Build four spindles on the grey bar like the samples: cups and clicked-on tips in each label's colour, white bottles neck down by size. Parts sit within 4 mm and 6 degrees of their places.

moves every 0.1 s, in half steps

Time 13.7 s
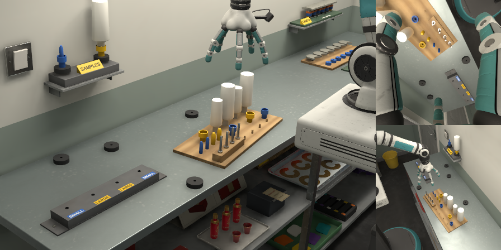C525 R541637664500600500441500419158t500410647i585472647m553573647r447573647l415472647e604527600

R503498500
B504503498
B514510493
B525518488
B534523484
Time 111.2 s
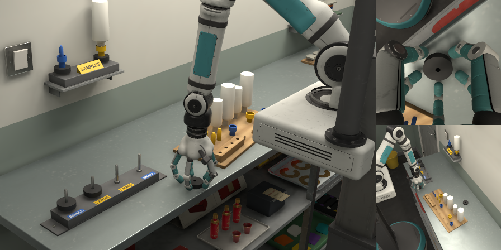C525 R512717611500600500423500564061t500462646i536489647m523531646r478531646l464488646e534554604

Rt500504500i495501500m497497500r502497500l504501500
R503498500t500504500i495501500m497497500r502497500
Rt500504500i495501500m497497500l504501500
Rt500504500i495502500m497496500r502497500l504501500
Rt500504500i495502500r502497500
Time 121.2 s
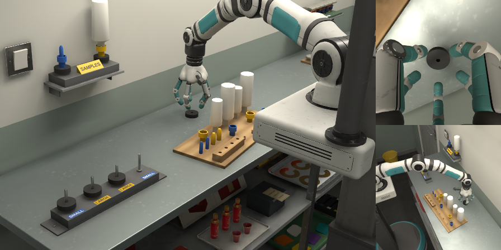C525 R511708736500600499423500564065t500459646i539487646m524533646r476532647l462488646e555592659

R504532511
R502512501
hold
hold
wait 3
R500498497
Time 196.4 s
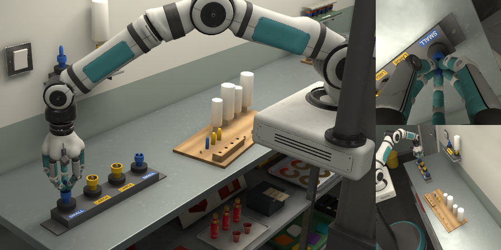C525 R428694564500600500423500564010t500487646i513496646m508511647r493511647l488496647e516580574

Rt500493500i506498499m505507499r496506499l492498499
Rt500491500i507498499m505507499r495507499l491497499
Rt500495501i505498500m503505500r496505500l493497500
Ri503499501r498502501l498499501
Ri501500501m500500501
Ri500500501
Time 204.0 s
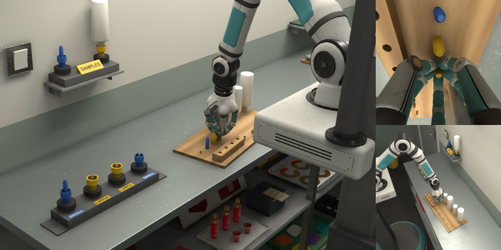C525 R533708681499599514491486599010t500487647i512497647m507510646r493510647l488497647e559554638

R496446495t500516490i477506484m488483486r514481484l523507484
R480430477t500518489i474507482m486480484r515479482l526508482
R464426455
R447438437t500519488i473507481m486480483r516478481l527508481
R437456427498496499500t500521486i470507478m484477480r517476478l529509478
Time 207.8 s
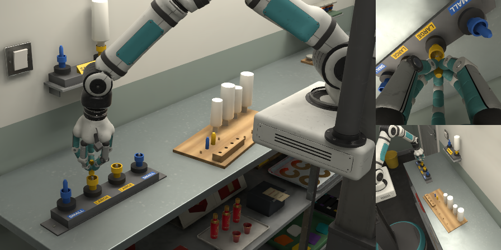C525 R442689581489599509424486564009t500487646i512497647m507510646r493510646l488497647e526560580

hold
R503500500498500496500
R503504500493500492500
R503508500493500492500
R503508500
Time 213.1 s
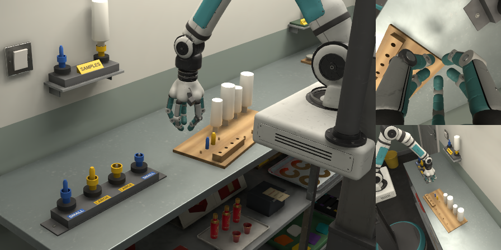C525 R506687647499600501432499573030t500477647i522493647m514519647r487519647l478493647e554540612

R578516576497508498500
R575526574
R568538569501502498500
R547550548
R526552525
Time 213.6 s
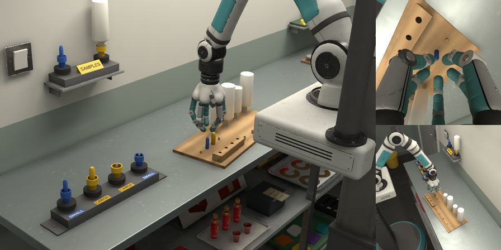C525 R522697664500600499434500575030t500477647i522493647m514519647r487519647l478493647e558545626

R511534508
R504512501
hold
hold
hold
R502500501
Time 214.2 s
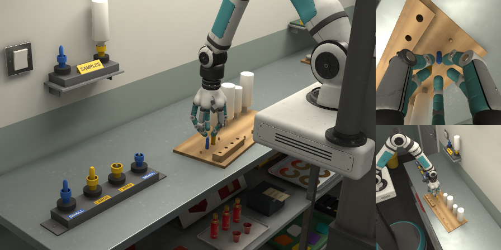C525 R523700664500600500434500575030t500477647i522493647m514519647r487519647l478493647e556548629

hold
R500506500
R500518500
R501526498
R501528498
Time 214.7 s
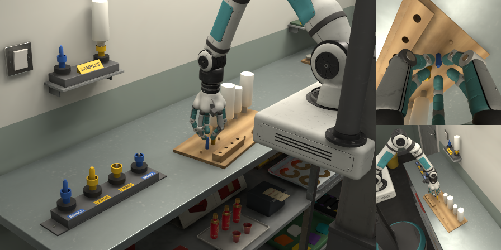C525 R523704664500600500434500575030t500477647i522493647m514519647r487519647l478493647e554551631

R500526500t500504500i497501500m498497500r502497500l504501500
R502520501t500505500i495501500m497496500r503496500l505502500
R503512500t500505500m497496500r503496500l505502500
Rt500505500i495501500m497495500r503496500l505502500
Rt500505500i495502500m497495500r503496500l505502500
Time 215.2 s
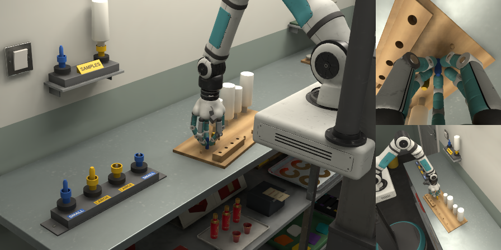C525 R523709664500600500434500575020t500483647i517494647m511515647r489515647l483495647e552554633

Rt500505500i495502500m497495500r503496500l506502500
Rt500505500i495502500m496495500r503495500l506502500
Rt500505500i494502500m496495500r503495500l506502500
Rt500502499i494502499m499499499r504495499l502500499
Rt500502499i497501499m498497498r502498499l503501498
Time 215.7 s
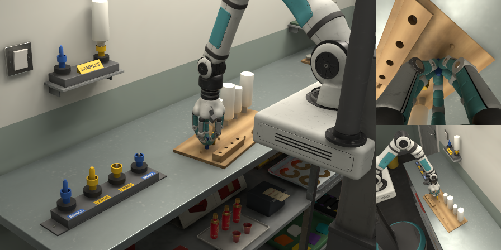C525 R523709664500600500434500575009t500488648i512496648m508510648r492510648l488496648e552554633

Rt500510494i488504492m491488491r508489492l514505491
Rt500518489i478507483m485479483r514481483l524508483
Rt500523485i471509476m481474476r518475476l531510476
R503500500i472509478l530510477
hold
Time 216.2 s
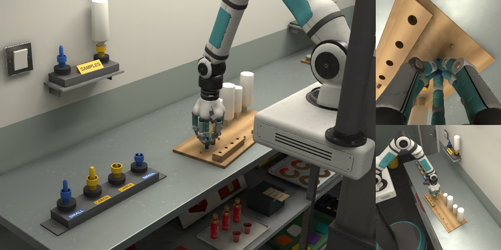C525 R523709664500600500434500575006t500490646i510497646m507509647r493509647l490497647e552554633

Rt500521486
hold
hold
R500478497
R496456495
R480446480
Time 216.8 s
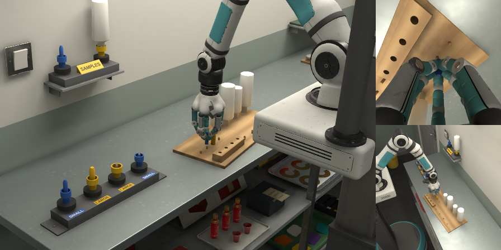C525 R521703663500600500434500575006t500490646i510497646m507509647r493509647l490497647e554551631

R463446462
R447454447500496500500
R436462439500492500500
R433468437500492500500
R434470435499492502500
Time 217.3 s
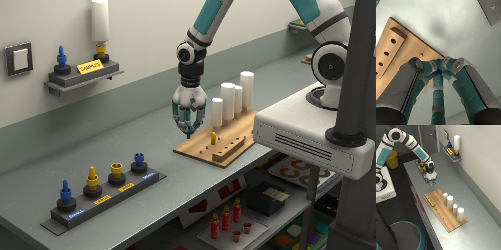C525 R505692648500600501430500572006t500490646i510497646m507509647r493509647l490497647e551544617

R434470435499494502500
R434468435499494502500
R434470435498494499500
R434470435498494499500
R434472435499490502500
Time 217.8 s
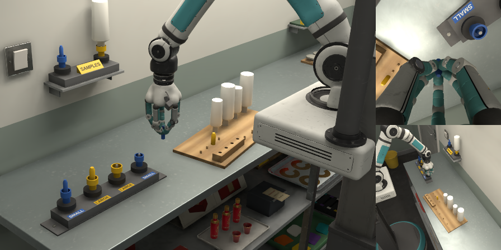C525 R485684629501600500426500567006t500490646i510497646m507509647r493509647l490497647e546543606

R435478436499488502500
R439492441
R447506447
R465522463
R482534481
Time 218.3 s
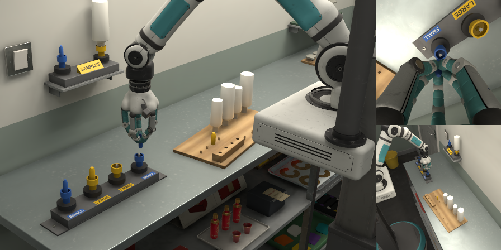C525 R471686616501600500423500564006t500490646i510497646m507509647r493509647l490497647e539548599

R495526494
R503510500
hold
R503498500
hold
Rr518476477l528510478
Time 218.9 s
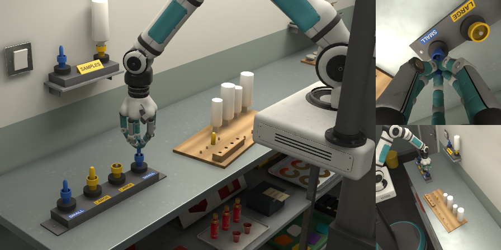C525 R470689615500600500423500564006t500490646i510497646m507509647r493509647l490497647e536550599

R503498502
R503502502
R503506502
R503508502
R504508501
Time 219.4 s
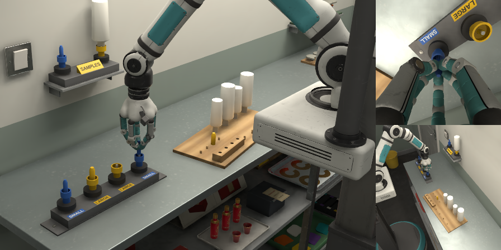C525 R471691616500600500423500564006t500490646i510497646m507509647r494509647l490497647e536551599

R503508500
R503506500
hold
hold
R503510500t500524482i468510473m479471471r520472471l533511472
R504516501t500533471i459513456m473464454r526464454l542514455
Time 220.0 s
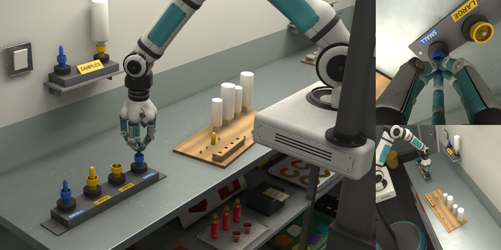C525 R471692615500600500423500564006t500490646i510497646m507509647r494509647l490497647e535552600

R504518501t500534470i458513454m472463452r526463452l543514453
R506518499m472463451r526463451
R508524499
R508528499i458513454m473462451r527463452l544513452
hold
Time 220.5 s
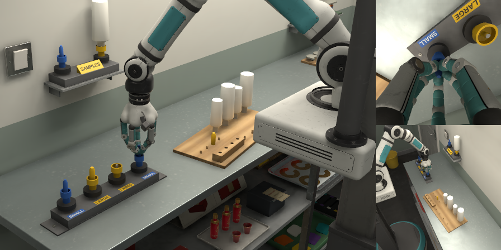C525 R471694615500600500423500564005t500491645i510497645m506509646r494509646l490498646e534553600

hold
R504510501
R502502501t500526480i465511468m477468466r522469467l537511467
R502500501t500510494i486504491m491487491r509488491l515505491
Rt500499500i499500500m500499500r501500500l501500500
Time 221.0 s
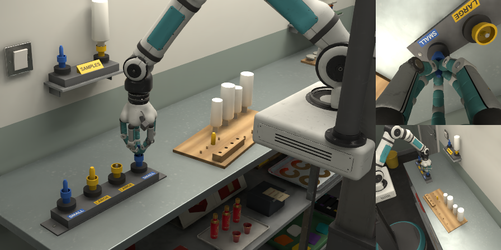C525 R470694616500600500423500564006t500490646i510497646m507509647r493509647l490497647e534553600

Ri500500499m500501500r500501500l500500499
Rt500500499i500500499m500500499l500500499
Rt500500499i500500499m500500499r500500499l500500499
Rt500498499i502500499m501502499r499502499l498500499
Rt500493500i506498500m504506499r496505499l493498499
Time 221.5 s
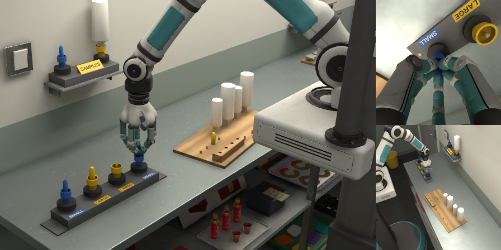C525 R471694616500600500423500564012t500487646i513496646m508511647r492512646l487496646e534553600

Rt500491500i508497500m505507499r495506499l492497499
Rt500494501i506498501m504505500r496504500l494498500
Ri503499501m501502501r498502501l497499501
hold
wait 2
R503476500l501500500
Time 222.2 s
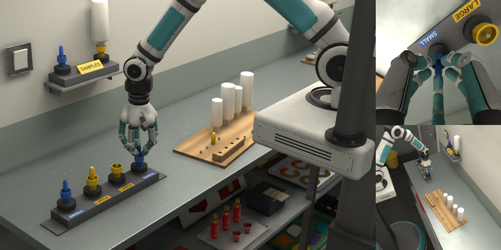C525 R471695616500600500423500564025t500480647i519494647m512517647r488516647l480494646e534553600

R504452501
R511446508
R523454520t500498500i502499500m501501500r499501500l498499500
R543470540t500497500i503499500m502502500r498503500l497499500
R559486557l497499500
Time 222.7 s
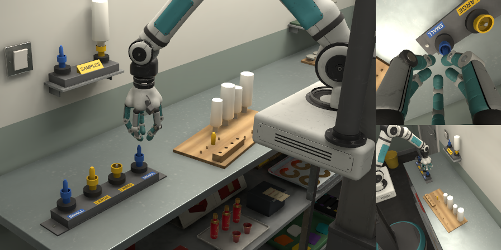C525 R476683620500600500423500564027t500478647i521494647m512517647r487517647l480494646e542545601

R569500567r499502500
R571506571m501501500
R574508571
R574508571
R574508571
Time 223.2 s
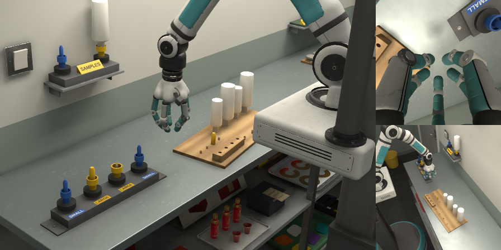C525 R495685640500600500423500564031t500477647i522493647m514519647r486519647l478493646e550542610

R574508571
R574508571
R574510571
R573512570
R573516570
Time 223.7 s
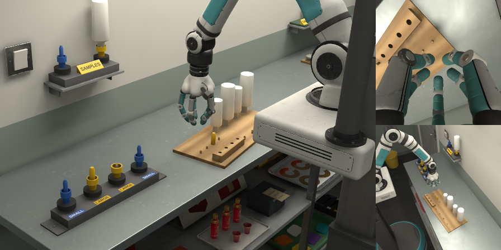C525 R515688659500600500423500564031t500477647i522493647m514519647r486519647l478493646e558542620

R568528566
R561538559
R543546540
R522546521
R508532506
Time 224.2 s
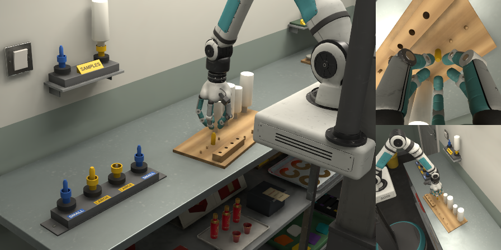C525 R528699673500600500423500564031t500477647i522493647m514519647r486519647l478493646e560548632

R503512500
R501502498
hold
R503498500
hold
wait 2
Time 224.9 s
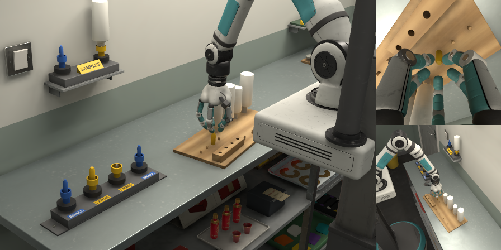C525 R528701673500600500423500564031t500477647i522493647m514519647r486519647l478493646e559549633

R501512498
R501524498
R501528498
R501526498t500502500i498500500m499498500r501498500l501500500
R501522498t500505500i495501500m497496500r503496500l504501500
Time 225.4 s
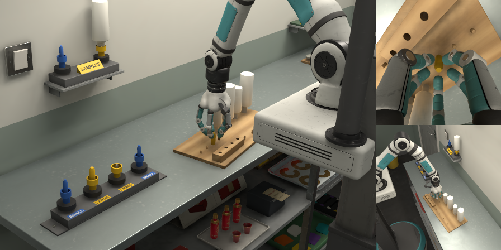C525 R528707673500600500423500564031t500477647i522493647m514519647r486519647l478493646e557553636

R503518500t500505500m497496500r503496500
R503508500t500505500i495502500m496496500r503496500l505502500
Rt500505500i495502500m496495500r503496500l505502500
Rt500505500i495502500m497495500r503496500l505502500
Rt500505500i494502500m497495500r503495500l505502500
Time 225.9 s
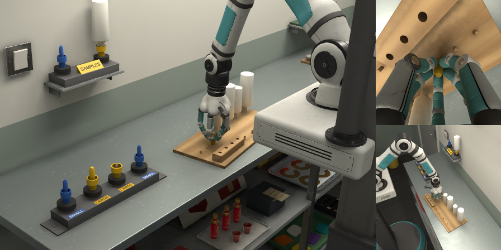C525 R528709673500600500423500564016t500485647i515495647m509513647r490513647l484495647e556555637

Rt500505500i494502500m496495500r504495500l505502500
Rt500500499i498500500m499499499r501499500l505502500
Rt500508495i488504493m492489492r507490493l511503493
Rt500516490i478507484m486481484r514482484l521506485
R500496500t500517490i477507484m486480484r514481484l521507484
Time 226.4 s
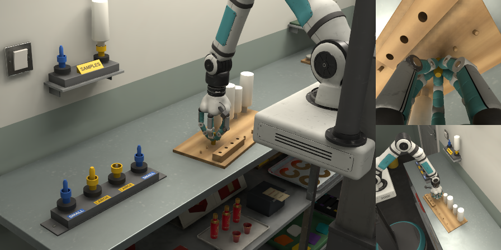C525 R528709673500600500423500564010t500487646i512496647m508510647r492510647l488496647e556555637

R500474497t500515491i479507485m487482485r513483486l520506486
R496448492
R479434474r512483486
R458434456
R441446438
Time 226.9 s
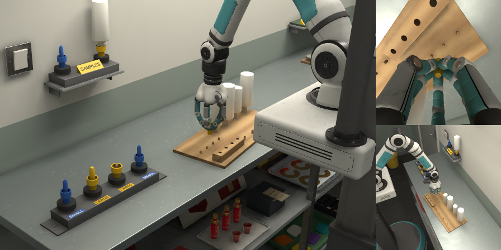C525 R523696667500600500423500564010t500487646i512496647m507510647r492510646l488496646e558546628

R433460429t500517490i477508483m486480484r514481484l522507484
R431468425t500518488i474508480m484478481r516479481l525508481
R431472423t500520487i472509478m483476478r517477479l527509479
R431474423
R429474424
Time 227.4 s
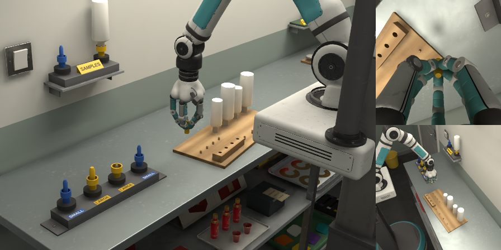C525 R503688647501600501423500564009t500488646i512496647m507510647r492510646l488496646e552542614

R428474426
R429476424
R429476424
R429474424
R429474424
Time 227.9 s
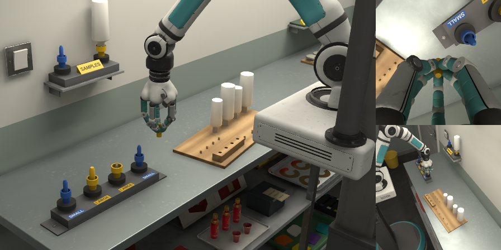C525 R482681625501600501423500564009t500488646i512496647m507510647r492510646l488496646e546542602

R429478424
R429484424
R429492424
R434508428
R443526437
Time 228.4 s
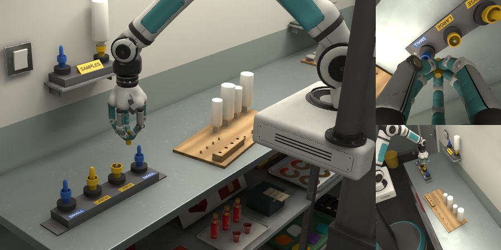C525 R462679604501600500423500564009t500488646i512496647m507510647r492510646l488496646e537548593

R463542459
R483548480
R496534492
R501512498
hold
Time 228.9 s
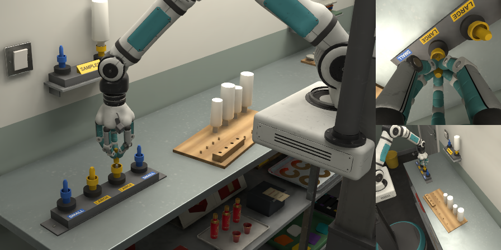C525 R456688598501600500423500564009t500488646i512496647m507510647r492510646l488496646e530555590

hold
hold
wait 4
R504500501
R504504501
R503508502i472509477m484476479l527508479
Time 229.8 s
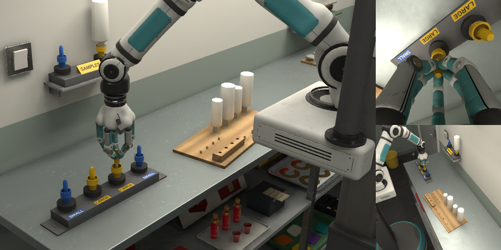C525 R456689598500600500423500564009t500488646i512496647m507510647r492510646l488496646e530556591

R502510501
R503508500
R503506500
hold
R503500500
hold
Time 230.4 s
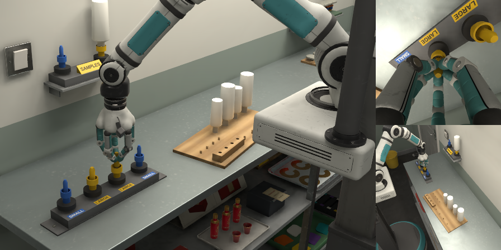C525 R456691598500600500423500564009t500488646i512496646m507510647r492510646l488496646e529557591

hold
R503506500t500523484i468511472m481472473r520473474l532510473
R504512501t500532474i458514455m475464457r526465457l541513457
R506516499t500533472i457514453m474463454r526464455l542513454
R506516499i457514452
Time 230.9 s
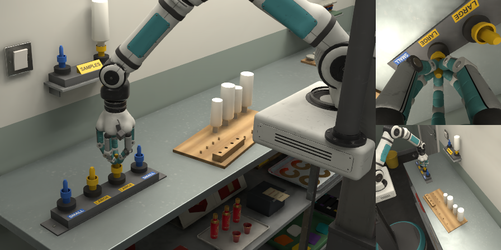C525 R456693598500600500423500564008t500489645i511497646m507510646r493510646l489497645e528558591

R507518500r526464455
R509522502
R507516500i458513454m473463453r526464454l541513456
R507514500
R506506499
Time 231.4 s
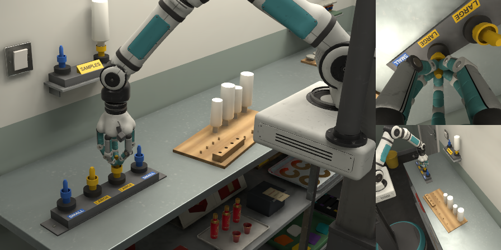C525 R456694598500600500423500564008t500489645i511497646m507510646r493510646l489497645e527559591

R503498500t500526480i465511468m478469467r522470468l534511469
R503496500t500510495i486504492m491488492r509488492l514504492
R504496501t500499500i499500500m500499500r500499500l501500500
Ri500500499m500501500r500500499l500500499
Rt500500499i500500499m500500499r500500499l500500499
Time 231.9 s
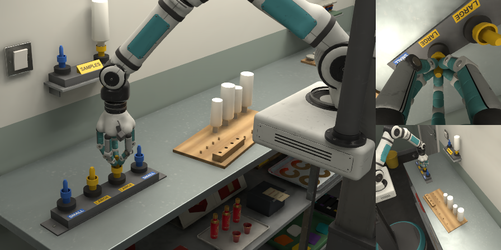C525 R457694598500600500423500564013t500486646i513496647m508512647r491512647l486496646e528558591

Rt500500499i500500499m500500499r500500499l500500499
Rt500498499i502500499m501502499r499502499l498500499
Rt500494499i506498499m504506499r497505499l495498499
Rt500493500i507498499m505506499r496506500l493498500
Rt500495501i505498501m503504500r497504501l495498501
hold
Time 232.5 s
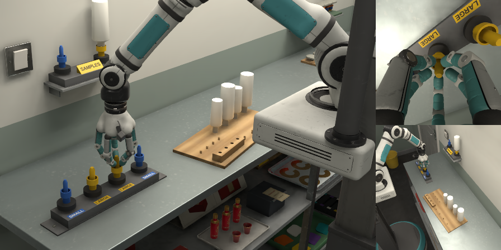C525 R457694598500600500423500564026t500479646i519494646m512517646r488517646l480494646e528558591

Rt500500501m500500501
hold
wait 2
R502472501
R503446502
R515434514
